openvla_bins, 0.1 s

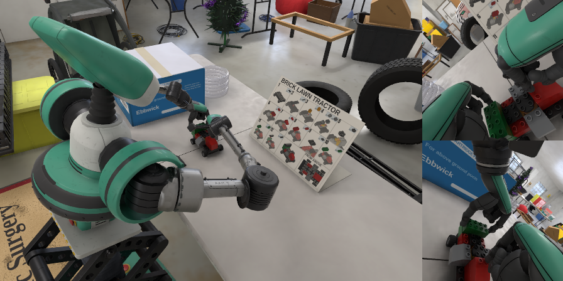R 2 -27 1340, -3 56 83, -9 -83 56, 0, tips 21 44 80, 17 47 124, 7 44 74, -10 40 66, -22 39 60. L -50 -63 1402, -1 79 62, -85 32 -42, 39, tips 15 -9 124, 16 -81 125, 6 -45 62, -10 -43 56, -22 -42 50. Base. Camera 1629, 1 -79 -62

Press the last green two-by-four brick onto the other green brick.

128 129 128 128 128 128 0 128 128 128 128 128 128 128 128 128 128 128 128 128 128 128 128 129 129 128 128 128 64 128 128 128 128 128 128 128 128 128 128 128 128 128 128 128 128 128 128
